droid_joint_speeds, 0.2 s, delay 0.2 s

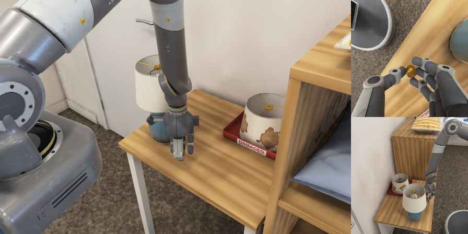R joints 8 62 8 108 -38 15 2, 533 -3 68, 0 0 -100, 91 41 0, 22, tips 0 -20 174, 30 14 175, 0 25 179, -30 12 175. Torso joints 908. Camera -106 -438 786, 66 46 -59, 53 -85 -7

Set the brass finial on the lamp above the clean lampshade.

[0.49, -0.45, 0.58, 0.22, -0.46, 0.58, -1.12, 0.95, 0.000, -0.017, 0.005, 0.000, 0.012, 0.004, 0.000, 0.005, 0.003, 0.000, 0.012, 0.004, 0.004]
